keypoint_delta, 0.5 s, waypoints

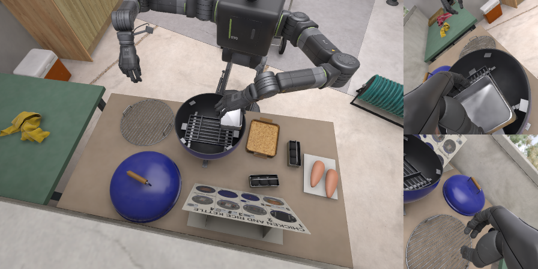R -310 672 647, 0 100 1, 0 1 -100, 21, tips 15 29 124, 24 64 125, 6 65 126, -10 40 66, -21 39 59. L 104 708 474, 3 100 2, 99 -3 -14, 90, tips 15 10 124, 21 -95 125, 4 -96 126, -13 -96 122, -28 -90 109. Base. Camera 973, -3 89 45, 100 3 0

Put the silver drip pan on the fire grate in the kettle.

R500500500t500500500i500500501m500500500l500500500 L412577501485500495516500500t499477504i500516501m500507500r500502501l500500500
